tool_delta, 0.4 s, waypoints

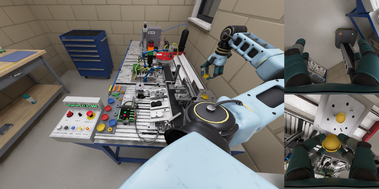R 407 338 494, -2 100 0, 37 0 -93, 25, tips 19 -20 130, 19 21 130, -19 21 131, -19 -21 130. L -445 266 -68, 0 100 0, 70 0 72, 112, tips 19 66 131, 19 -66 131, -19 -66 131, -19 66 131. Base. Head -46 46. Camera 570, 0 72 70, 100 0 0

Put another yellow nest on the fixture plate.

R582507602500502490485t500510497i501483494m501482493r501517494 L500501500
